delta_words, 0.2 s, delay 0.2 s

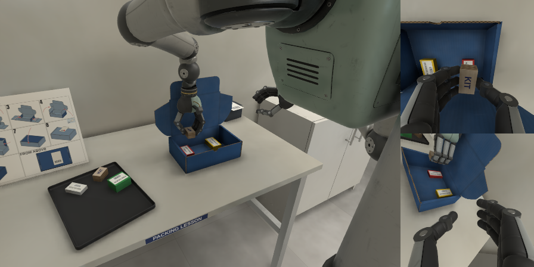R 249 373 928, -79 47 39, 2 -62 78, 37, tips 0 -28 145, 23 26 147, 0 26 147, -23 27 146. L -35 456 856, 0 100 -1, -92 0 -40, 25, tips 0 22 144, 23 -20 146, 0 -21 146, -23 -20 147. Base. Camera 577, 1 48 88, 100 -2 0

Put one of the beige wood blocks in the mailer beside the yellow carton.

R right 1 tipaway 0t500500500i500500500m500500500r500500500 L right 47 down 42 away 41 tipaway 1 ccw 4 close 15t500488496i500507498m500507498r500507498 B500500500
